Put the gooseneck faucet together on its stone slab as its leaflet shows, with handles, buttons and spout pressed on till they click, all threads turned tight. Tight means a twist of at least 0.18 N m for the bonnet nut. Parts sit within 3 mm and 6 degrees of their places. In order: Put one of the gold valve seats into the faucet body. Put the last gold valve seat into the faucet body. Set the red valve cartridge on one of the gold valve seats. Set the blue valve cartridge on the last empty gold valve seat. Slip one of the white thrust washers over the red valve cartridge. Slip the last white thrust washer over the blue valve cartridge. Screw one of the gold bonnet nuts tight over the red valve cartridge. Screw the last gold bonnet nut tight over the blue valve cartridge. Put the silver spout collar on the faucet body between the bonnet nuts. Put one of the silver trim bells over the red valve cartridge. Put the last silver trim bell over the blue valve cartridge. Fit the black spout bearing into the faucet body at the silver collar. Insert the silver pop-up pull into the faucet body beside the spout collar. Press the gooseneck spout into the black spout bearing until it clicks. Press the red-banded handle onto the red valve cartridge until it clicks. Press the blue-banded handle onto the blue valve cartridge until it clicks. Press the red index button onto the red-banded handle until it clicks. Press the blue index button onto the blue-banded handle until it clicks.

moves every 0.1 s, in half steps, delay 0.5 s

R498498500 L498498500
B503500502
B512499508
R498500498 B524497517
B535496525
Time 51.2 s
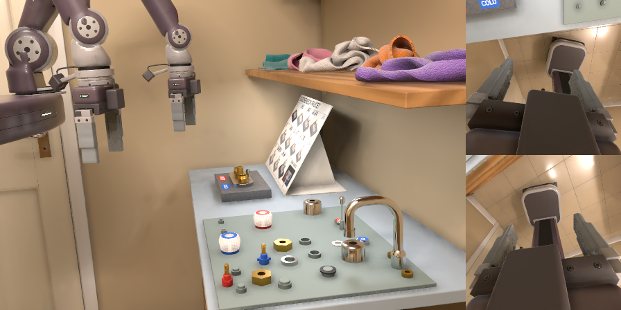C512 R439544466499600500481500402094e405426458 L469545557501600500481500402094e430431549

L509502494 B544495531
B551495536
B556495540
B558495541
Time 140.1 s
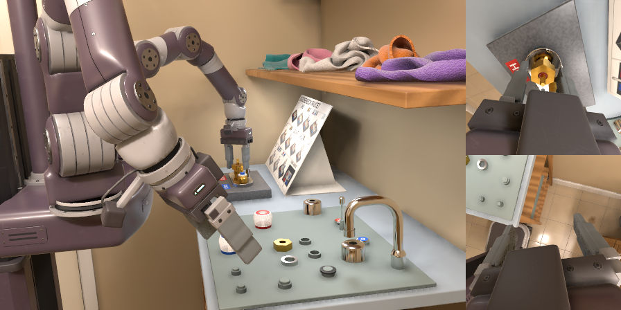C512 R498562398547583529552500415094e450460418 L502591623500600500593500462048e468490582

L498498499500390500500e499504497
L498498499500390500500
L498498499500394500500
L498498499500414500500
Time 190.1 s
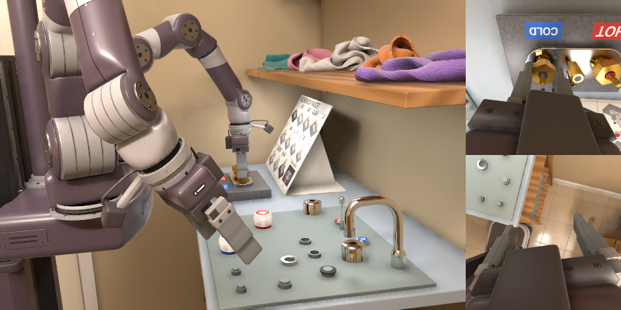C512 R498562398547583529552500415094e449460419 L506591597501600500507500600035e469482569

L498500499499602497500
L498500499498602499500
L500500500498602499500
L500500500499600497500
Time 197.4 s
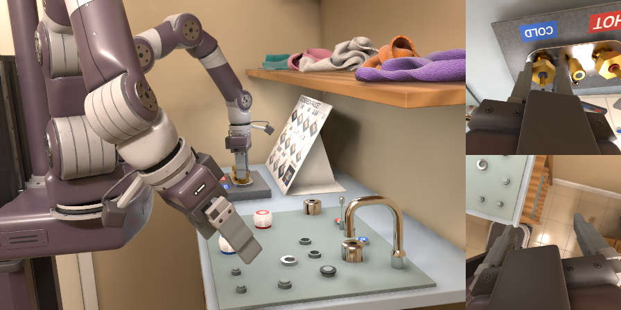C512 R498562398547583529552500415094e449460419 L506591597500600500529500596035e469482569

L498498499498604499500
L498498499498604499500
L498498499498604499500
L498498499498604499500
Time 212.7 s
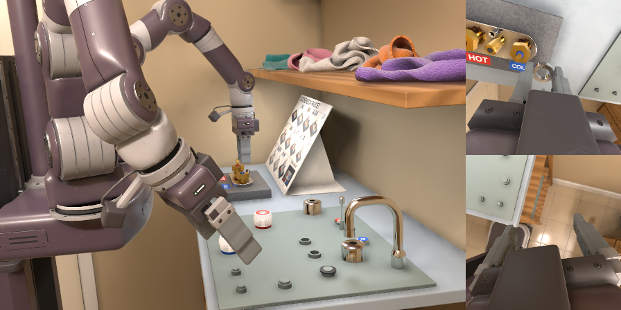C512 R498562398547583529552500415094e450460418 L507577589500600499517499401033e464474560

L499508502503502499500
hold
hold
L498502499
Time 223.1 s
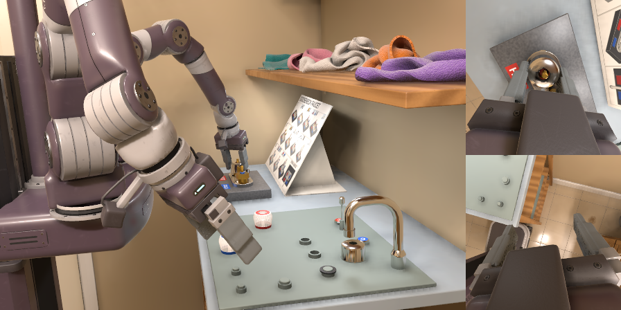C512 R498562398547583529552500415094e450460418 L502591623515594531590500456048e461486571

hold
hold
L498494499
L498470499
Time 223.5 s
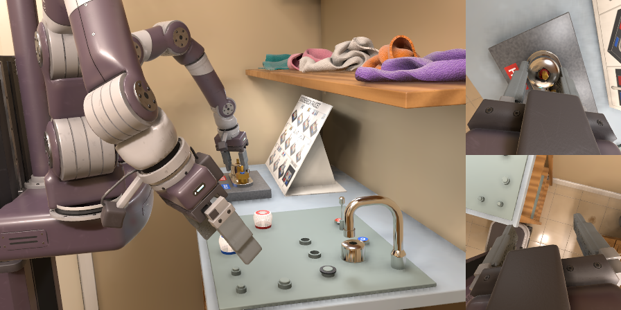C512 R498562398547583529552500415094e450460418 L502591623515594531590500456048e461486571

L499444497500502500500
L505426480500510500500
L515420460498518499500
L526440433498526499500
L535468410500532500510
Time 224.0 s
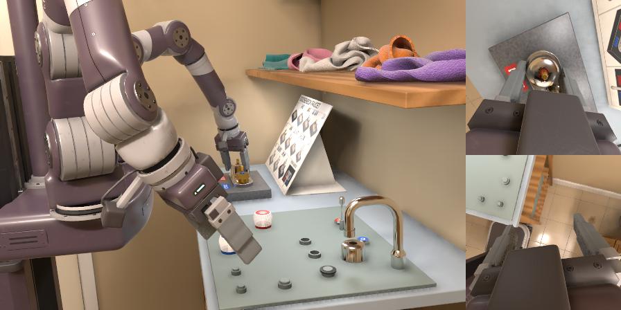C512 R498562398547583529552500415094e450460418 L502591623515594531590500456056e461486571

L538490403500536500500
L539504401498538499500
L537512400498538499500
L536514402498538499500
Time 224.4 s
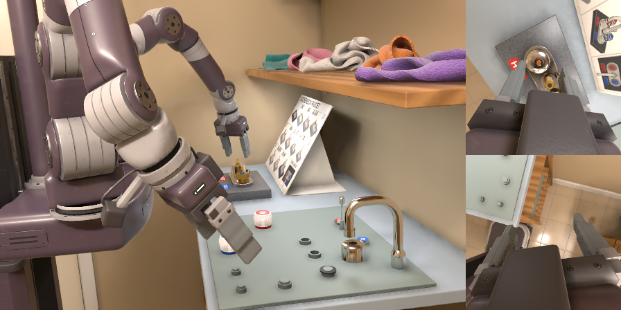C512 R498562398547583529552500415094e450460418 L504577618518594530586500450056e457477564

L534514403497538496500
L534514403497538496500
L535514404498538499500
L536514402498538499500
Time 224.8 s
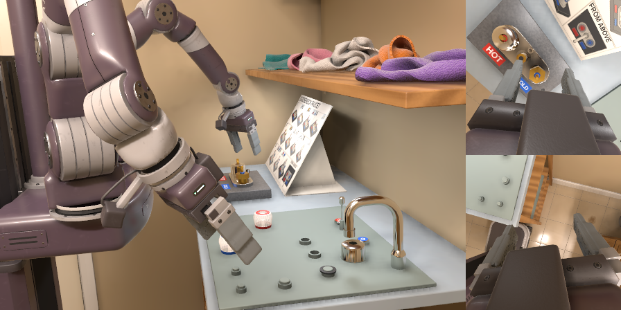C512 R498562398547583529552500415094e450460418 L512573598525593525571500429066e456472555

L535514401499538497500
L532514402499538497500
L535512401499538497500
L535514399496538498500
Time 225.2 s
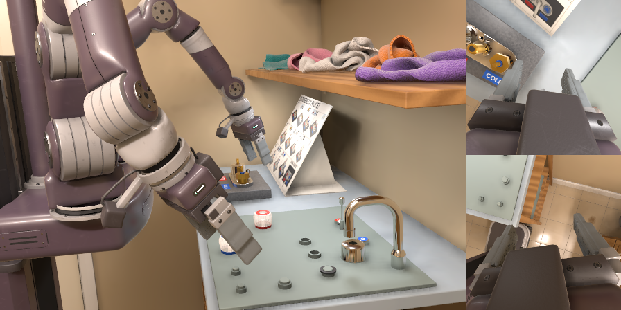C512 R498562398547583529552500415094e450460418 L520576577532593517548500412066e458472548

L534514397496538498500
L535514395499538497500
L535514395499538497500
L535514395497536496500
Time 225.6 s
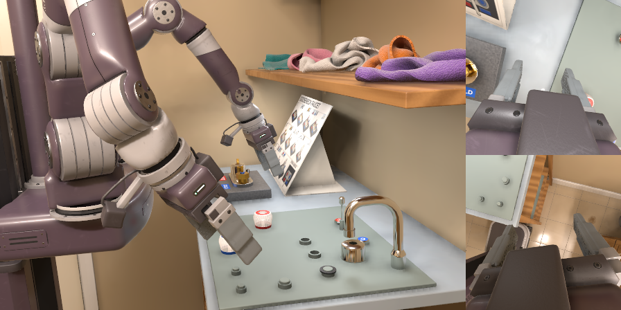C512 R498562397547583529552500415094e450460418 L528579556536593508522500403066e462474542

L535512395497534496500
L536512393497534496500
L534514392497534496500
L534514394497534496500
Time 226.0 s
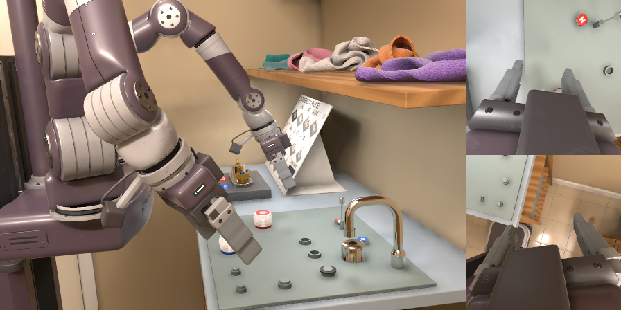C512 R498562397547583529552500415094e450460418 L536582534538592498494500400066e468477535

L534512397497532496500
L534512397497530496500
L534514397497528496500
L532512402498526495500
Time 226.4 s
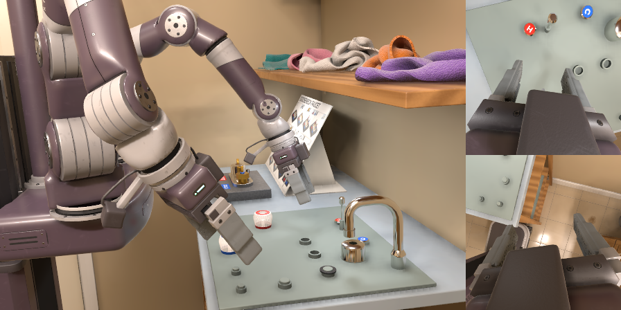C512 R498562397547583529552500415094e450460418 L545585509537592486466500406066e476485525

L525510421497522496500
L516506443497516496500
L508502470
L502500492
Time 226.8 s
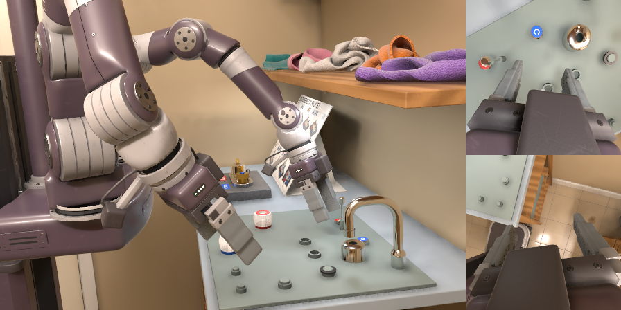C512 R498562397547583529552500415094e450460418 L552588489535591478448500415066e481491518

L498498499498502499500
hold
hold
L499522502
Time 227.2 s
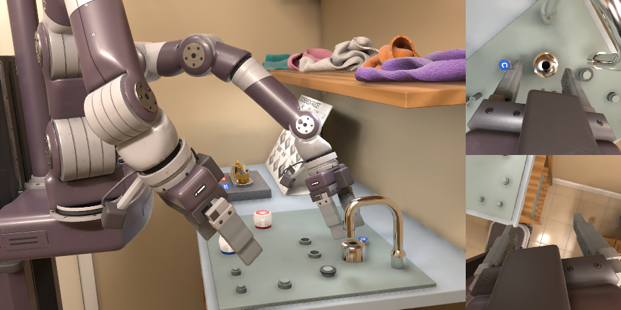C512 R498562397547583529552500415094e450460418 L558590471533590472435500424066e486499510

L501544503
L501542503500498500500
L498528504
L496514503
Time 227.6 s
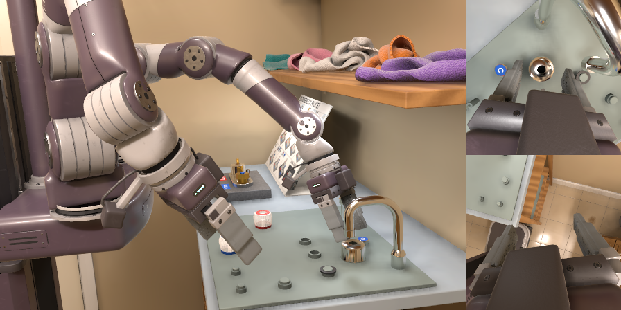C512 R498562397547583529552500415094e450460418 L558591470533590471434500425066e486500509

hold
L497498501
L497498501500500500469
hold
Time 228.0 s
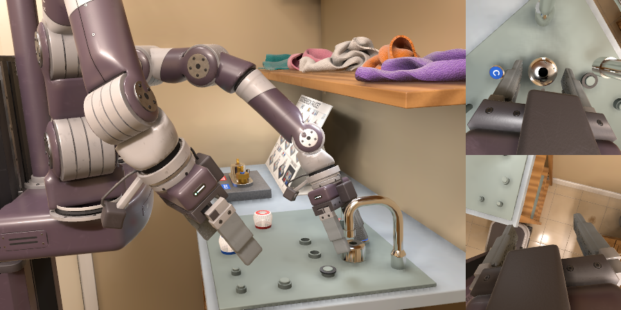C512 R498562397547583529552500415094e450460418 L559598470533590471434500425066e488505509

hold
hold
hold
hold
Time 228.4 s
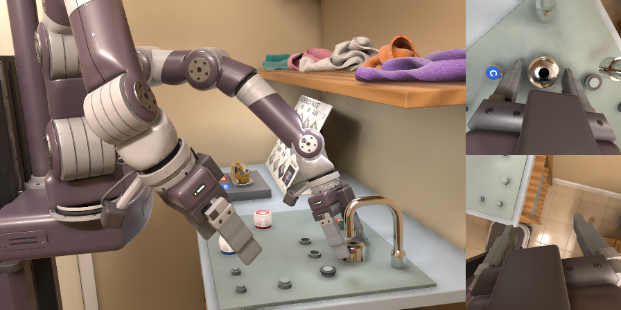C512 R498562397547583529552500415094e450460418 L559600470533590471434500425066e488506509

L499470502
L497446507499502497500
L483442540502506492500
L468456576503512488500
L462468593503512488500
L462478597506510492500
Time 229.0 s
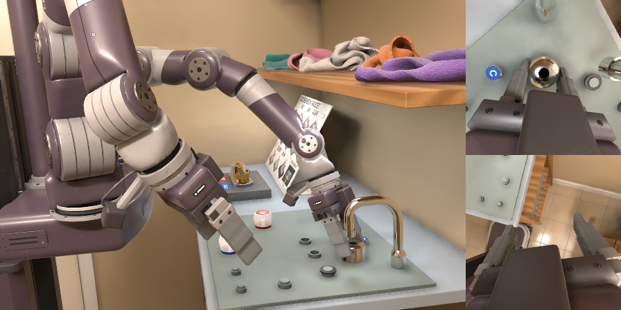C512 R498562397547583529552500415094e450460418 L558600470533590471434500425048e488506509

L461484599509508495500
L459486598509508500500
L457486597510506503500
L457486599510504503500
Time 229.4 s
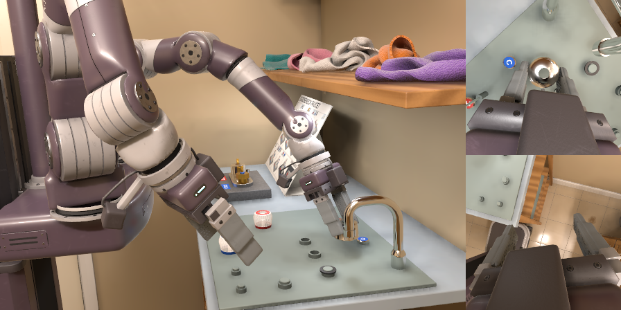C512 R498562397547583529552500415094e450460418 L555589478537588471431505428048e483496514

L457488599507504503500
L459488598506504505500
L459486598506502505500
L458486600
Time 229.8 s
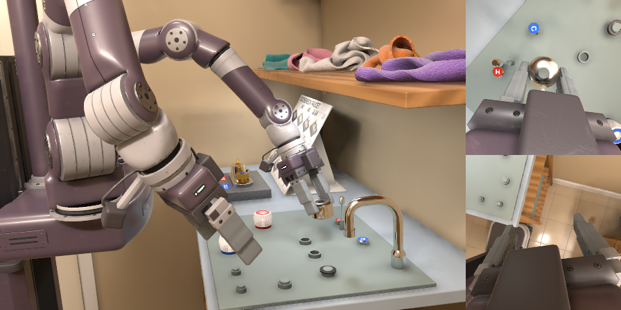C512 R498562397547583529552500415094e450460418 L546585502538588473426512434048e471488528

L457488597505500504500
Re501500498 L457488597504500506500e487474536
L460486596504500506500e492474536
L459486598502498505500e487482536
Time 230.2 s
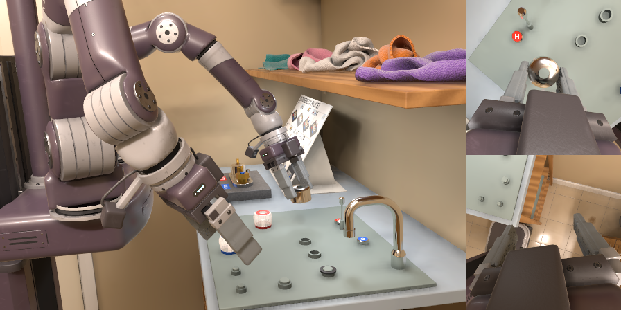C512 R498562397547583529552500415094e450460418 L538582520536590476424513436048e466485535

Re499502502 L460486596e489484537
L459486598500498504500
L458488595498498504500
L460486596
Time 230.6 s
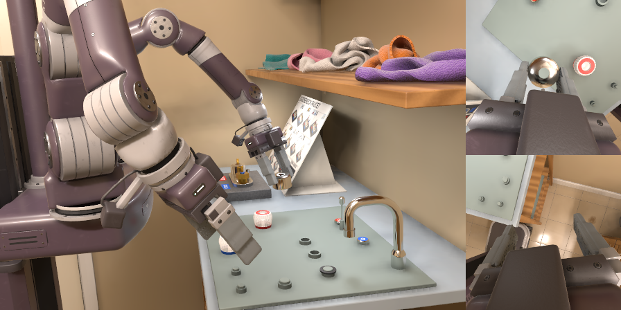C512 R498562398547583529552500415094e450460418 L529579541533592478423513437048e460481543

L460486596496500503500
L461488594494500504500
L459494594489502504500
Re500502500 L462498588487504505500e510512571
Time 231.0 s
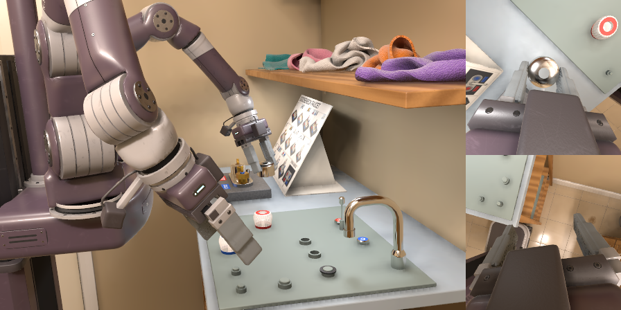C512 R498562397547583529552500415094e450460418 L520577562531593478424511436048e457477551

L471512564489504504500e512514562
Re500500500 L483524539495504502500e512514544
L492518516e507510523
L496506503500500500500e501504507
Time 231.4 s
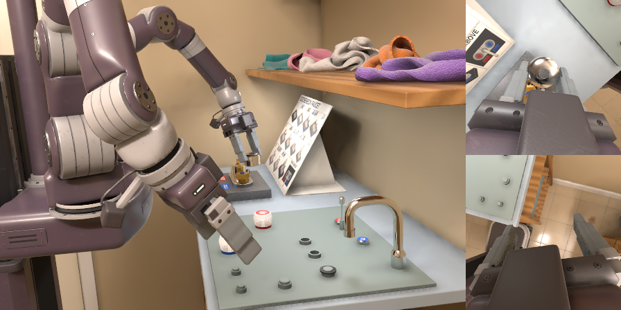C512 R498562398547583529552500415094e450460418 L512574583530592475424507436048e455478561

Le499502502
hold
hold
L500500500
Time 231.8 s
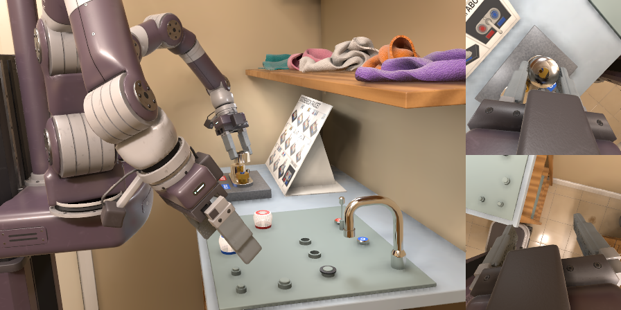C512 R498562398547583529552500415094e450460418 L505576597527591467421500438048e457481573

Re500502500 L500506500e505498507
L500520500e509506513
L500532500e511514514
L500532500e507516512
L497526501e506516510
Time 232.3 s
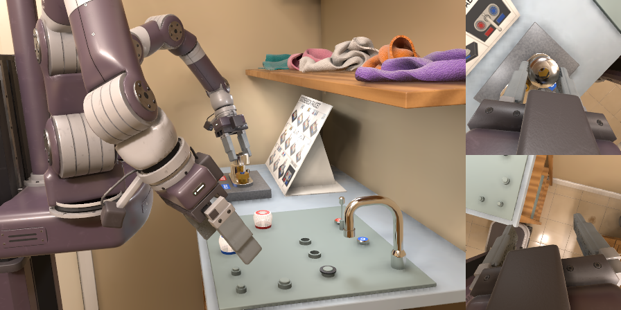C512 R498562398547583529552500415094e450460418 L505577597526591467421500438048e457482574

L497522501e505514509
L498524499e505514509
L498526499e505516509
L498524499e505516507
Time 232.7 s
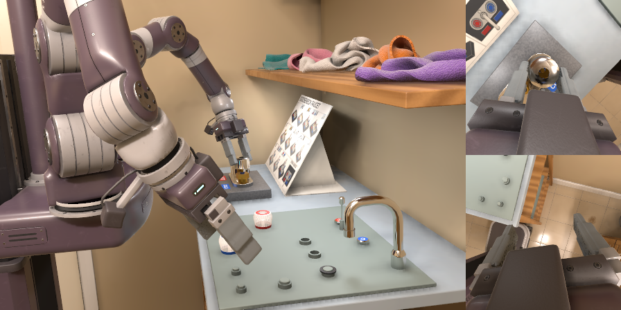C512 R498562398547583529552500415094e450460418 L505581597526590467421500438048e459483576

L498514499e502510505
Le501504503
hold
hold
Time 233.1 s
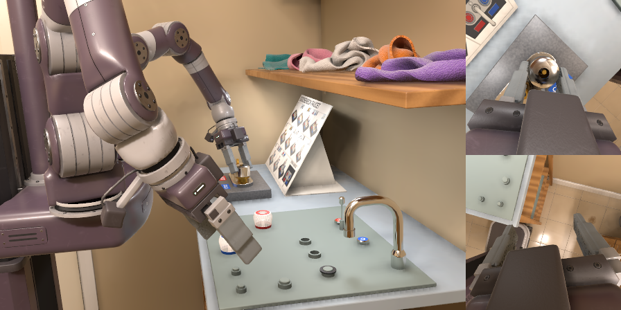C512 R498562398547583529552500415094e449460418 L505588598526591467421500438048e460487579

hold
hold
hold
L499498497
hold
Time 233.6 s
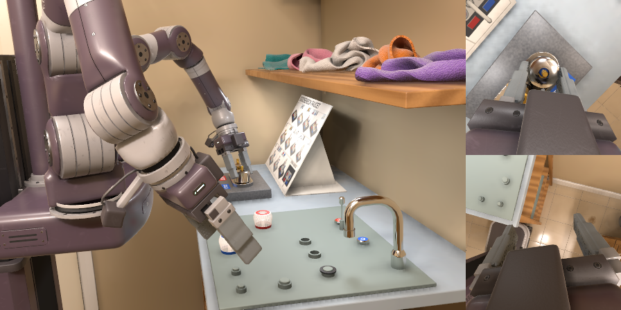C512 R498562398547583529552500415094e449460419 L505591598526591467421500438048e461489580

hold
hold
L498498499500500500510
L498498499500500500508
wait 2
L500484500
L500458500
